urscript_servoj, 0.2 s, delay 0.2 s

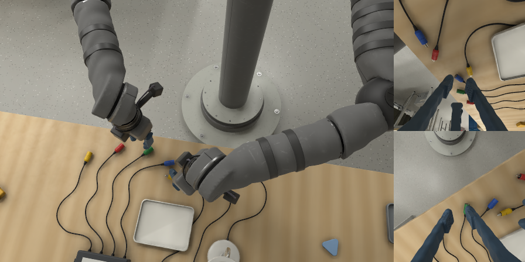R joints 75 -1 -81 55 -141 111 15, 591 55 63, -6 -1 -100, -8 100 0, 26. L joints 75 42 -85 79 -103 85 92, 591 191 70, -5 -41 -91, 100 -10 -1, 26. Camera 735 370 893, -28 -24 -93, -61 79 -2
servoj([1.3141, -0.0250, -1.4189, 0.9649, -2.4539, 1.9399, 0.2579]) # right
rq_move(201) # right
servoj([1.3083, 0.7396, -1.4799, 1.3793, -1.7897, 1.4906, 1.5986]) # left
rq_move(202) # left

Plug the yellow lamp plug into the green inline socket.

servoj([1.3041, -0.1121, -1.4202, 0.7839, -2.4284, 1.8603, 0.4989]) # right
servoj([1.1996, 0.7797, -1.4008, 1.4868, -1.8926, 1.2567, 2.1400]) # left
